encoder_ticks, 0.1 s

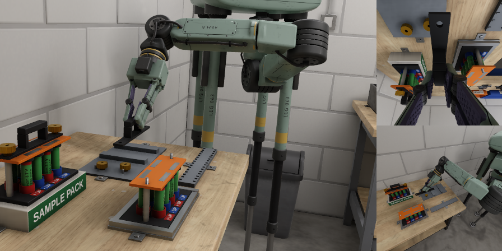R joints -5 110 82 116 111 88 89, 606 -417 942, 61 -26 -75, 39 92 0, 17. Torso joints 580. Base. Camera 1518 -432 1165, -96 15 -25, 14 99 6
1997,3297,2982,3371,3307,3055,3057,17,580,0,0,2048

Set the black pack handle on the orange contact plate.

1939,3284,2976,3319,3314,3007,3154,9,581,0,0,2048
